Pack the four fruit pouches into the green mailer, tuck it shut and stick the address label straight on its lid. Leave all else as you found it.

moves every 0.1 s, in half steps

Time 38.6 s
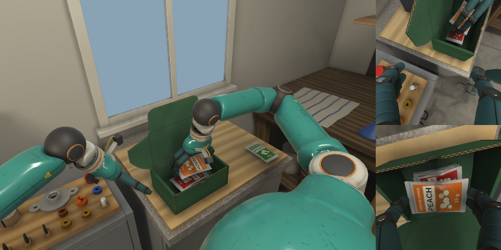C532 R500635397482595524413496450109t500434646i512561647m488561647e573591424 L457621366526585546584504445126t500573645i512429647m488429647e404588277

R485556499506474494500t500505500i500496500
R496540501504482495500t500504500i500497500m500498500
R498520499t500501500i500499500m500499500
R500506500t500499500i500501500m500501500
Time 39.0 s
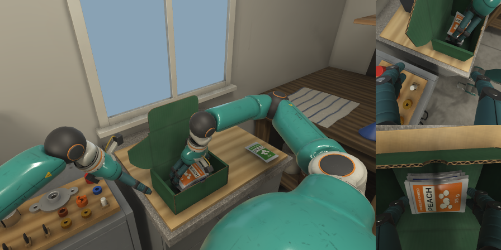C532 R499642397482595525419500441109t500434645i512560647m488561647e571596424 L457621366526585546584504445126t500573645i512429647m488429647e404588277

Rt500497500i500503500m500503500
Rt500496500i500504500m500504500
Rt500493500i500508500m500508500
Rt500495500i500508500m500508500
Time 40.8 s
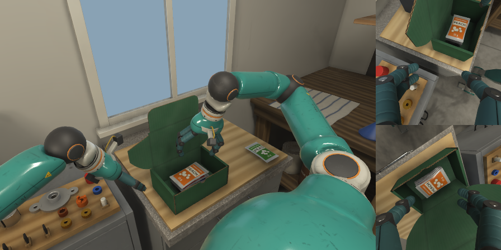C532 R505613389471594518405474484078t500447646i512542646m488543646e578581422 L457621366526585546584504445079t500553646i512457646m488456646e404587277

R501490498497504501500t500509500i500488500m500488500 Lt500491500i500512500m500512500
Rt500509500i500488500m500488500 Lt500491500i500512500m500512500
Rt500509500i500488500m500488500 Lt500491500i500512500m500512500
Rt500509500i500488500m500488500 Lt500491500i500512500m500512500
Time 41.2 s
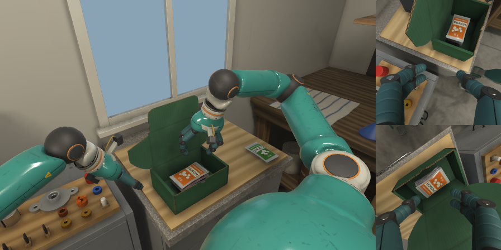C532 R505612389471594517405473484054t500458646i512529646m488529647e578580422 L457621366526585546584504445055t500542646i512471647m488470647e404588277

Rt500512500i500489500m500488500 Lt500489500i500512500m500512500 B498499499
Rt500512500i500495500m500495500 Lt500488500i500505500m500505500 B491494497
Rt500512500i500495500m500495500 Lt500488500i500505500m500505500 B481486495
Rt500512500 Lt500488500m500504500 B470478492
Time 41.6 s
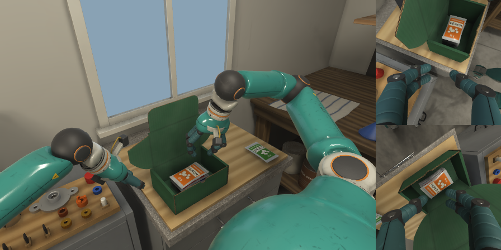C532 R511612388471594518405474485032t500472646i512521647m488521647e583580420 L463621365527585546583504444033t500528646i512479647m488478647e408588276

R509498497t500502499m500497499 Lt500498499m500503499 B462473490
Rt500508497i500492498m500492498 Lt500492498i500508498m500509498 B457469489
Rt500502500i500499500m500499500 Lt500497500i500501500m500501500 B456468488
Rt500509498i500495498m500495499 Lt500491498i500505498m500505499 B457469488
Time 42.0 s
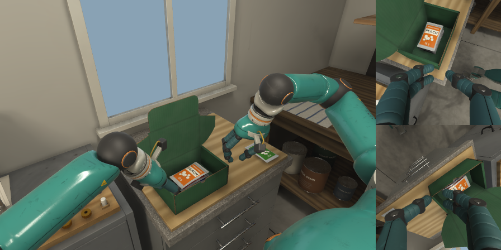C532 R536612380472594519404473489020t500479644i512516646m488516646e608580411 L488621359528585545581504442021t500522645i512484646m488484646e428588273

Rt500499501i500503501m500503501 Lt500500501i500497501m500497501 B461472489
Rt500502500i500499500m500499500 Lt500499501 B468477492
Rt500499501i500504501m500504501 Lt500501501 B478484494
Rt500500501 B488491497
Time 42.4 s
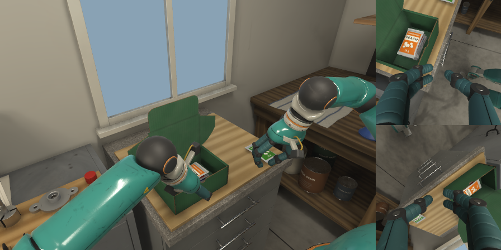C532 R553612375472594520404473491020t500480645i512517646m488517646e627580403 L504620354528585544580505440021t500520645i512482647m488482646e444588270

hold
hold
hold
hold
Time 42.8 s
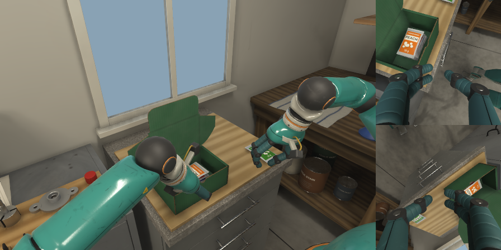C532 R553612375472594519404473491022t500480645i512519646m488519646e628581403 L503621355529585544580504440021t500520645i512481647m488481646e445588270

hold
hold
hold
R496506511502500507500 L494496504
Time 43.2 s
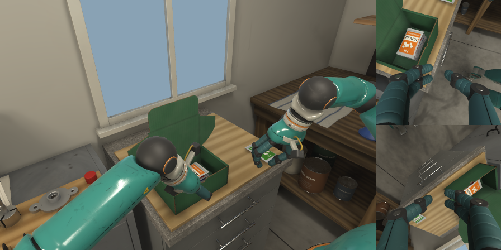C532 R553612375472594520404473491022t500480645i512519646m488519646e628580403 L504621355529585544580504440021t500520645i512481647m488481646e445588270

R492512523505502516500 L487490508502502501500
R485518539508504528500 L481486513
R476524553511508537500 L475482517501504503500
R464526564514518540500 L468476521501506503500
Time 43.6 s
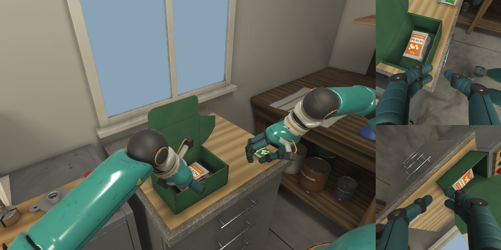C532 R548616385453584528412453493022t500480645i512519646m488519646e637587403 L499617358529585544578506438021t500520645i512481647m488481646e445588270

R453524566516528541500 L462472525501506503500
R442512565511538537500 L454468529503506503500
R435498561504544531500 L449466533503506503500
R435480554492548523500 L446462535504506501500
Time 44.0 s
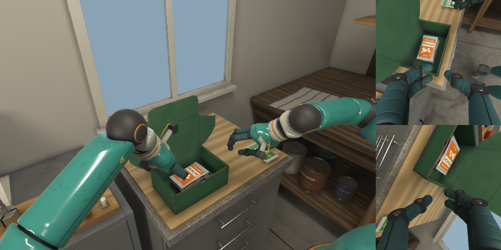C532 R536617399445569547427433513022t500480645i512519646m488519646e634595405 L489610365530584545575508434021t500520645i512481647m488481646e445588274

R441466552482550515500 L446462535504508501500
R449454552471546511500 L447462533503508503500
R455446552461540508500 L448464535503506505500
R464442558455532508500 L447464537503506503500
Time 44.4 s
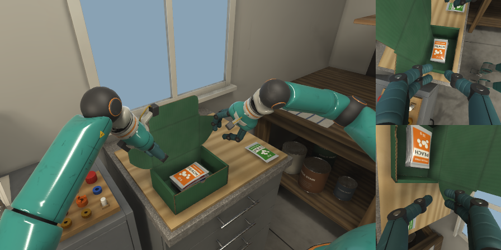C532 R525607410455577545442436551022t500480645i512519646m488519646e619592405 L478602372531584545571511431021t500520645i512481647m488481646e446587280

R471446562451522509500 L446468537503508503500
R478454566447514512500 L444474536504508501500
R485462569446508511500 L446480537502508501500
R492478567444500511500 L448492535501506498500
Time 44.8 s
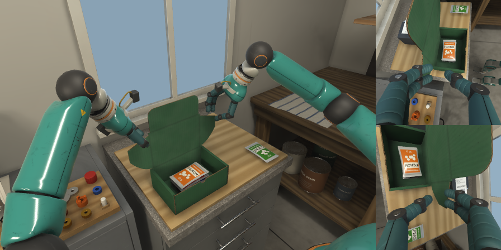C532 R521598424452586516452458577022t500480645i512519646m488519646e612589403 L466597380533583544566512426021t500520645i512481647m488481646e448586289

R499490561444494509500 L454502531501506498500
R502504551451494507500 L463510523499504497500
R506510540459492503500 L471512518499504497500
R506512527470494501500 L479514512499502497500
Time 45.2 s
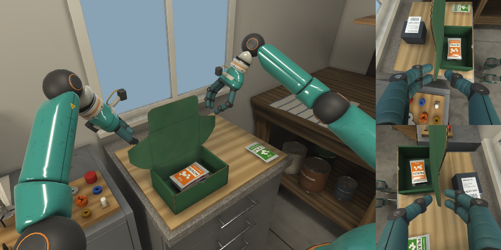C532 R522599433448584482448485584022t500480645i512519646m488519646e603587401 L458599385537583542564510424021t500520645i512481647m488481646e451586296

R505508516481496500500 L486512510
R504506508489498501500 L492508504501500498500
L497502501
hold
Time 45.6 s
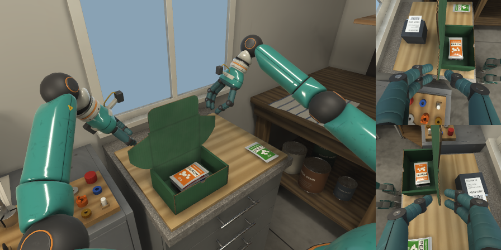C532 R522600434448582476446491584022t500480645i512519646m488519646e598585399 L457600386538582542564510424021t500520645i512481647m488481646e451587298

hold
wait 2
R496504501 L503510505
R492510499 L506522513
R483522494 L513532519
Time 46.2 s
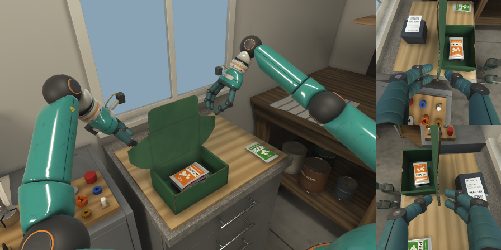C532 R522601434448582476446491584022t500480645i512519646m488519646e598586399 L458602387538582542564510424021t500520645i512481647m488481646e451588298

R480532491t500504500i500497500m500496500 L515534518t500496500i500504500m500504500
R480532491t500505500i500496500m500495500 L516532516i500505500e499510504
R484526492t500505500i500496500 L513526513t500496500i500505500m500505500e499508502
R489518494t500505500i500496500m500495500 L508516509t500496500i500505500m500505500e500504500
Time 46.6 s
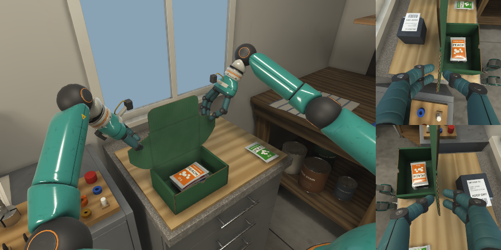C532 R517607432448582476447491584014t500484645i512516646m488515647e597590399 L461609391538582542564510424014t500516645i512485647m488485646e451590299

R495510496t500505500i500496500m500495500 L503510505t500496500i500505500m500505500
Rt500505500i500496500m500495500 L501504503t500496500i500505500m500505500
Rt500505500i500496500m500495500 Lt500496500i500505500m500505500
R500500500t500505500i500496500m500495500 Lt500496500i500505500m500505500
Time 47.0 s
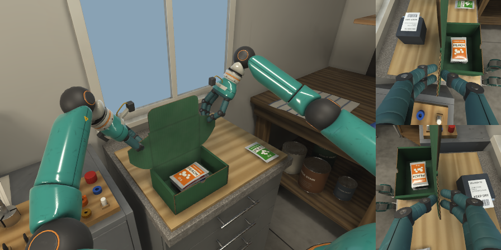C532 R517608432448582476447491584004t500490645i512512646m488510647e597591400 L461610391538582542564510424004t500512645i512491647m488490647e451591299

Rt500505500i500496500m500495500 Lt500495500i500505500m500505500
Rt500499500i500496500m500500499 Lt500499499i500501499m500501499
Rt500499499i500495500m500500499 Lt500496498i500503498m500503498
Rt500504498i500498499m500496498 Lt500495497i500504497m500504497
Rt500509497i500497498m500493498 Lm500503498
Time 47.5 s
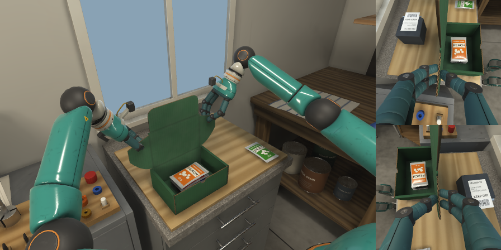C532 R517608432448582476447491584000t500491645i512508647m488508646e597591400 L461610391538582542564510424000t500510645i512493646m488493646e451591299

R501500498500504500500 L501500498500498500500t500494498i500504499m500504499
R504500493500516500500 L504498493498486499500
R509500486499530497500i500496498e551522519 L511498487498470499500
R511500480496540499500m500493497e559522520 L516500484499460497500i500505498
